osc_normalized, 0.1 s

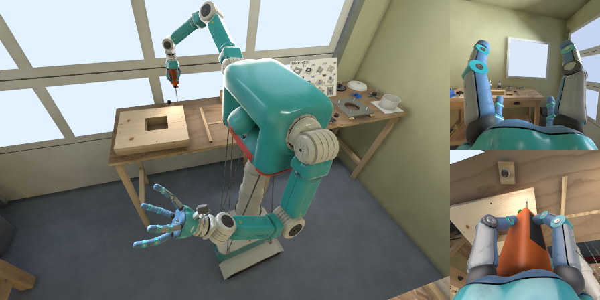R 231 -707 273, 2 -1 -100, -41 91 -2, 35, tips 0 -24 122, 25 0 121, 0 25 121, -23 0 121. L 514 279 419, 83 -24 51, -55 -53 65, 126, tips 0 73 123, 73 0 123, 0 -73 123, -73 0 123. Base. Camera 456 587 910, -30 -65 -70, -92 39 3

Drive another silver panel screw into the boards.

[0.000, 0.000, 0.000, 0.000, 0.000, 0.000, 0.68, 0.000, 0.000, 0.000, 0.000, 0.000, 0.000, 0.000, 0.000, 0.000, 0.000, 0.000, 0.000, 0.000, 0.000, 0.000, 0.000, 0.000, 0.000, -1.00, 0.000, 0.000, 0.000, 0.000, 0.000, 0.000, 0.000, 0.000, 0.000, 0.000, 0.000, 0.000, 0.165, -0.012, 0.082]
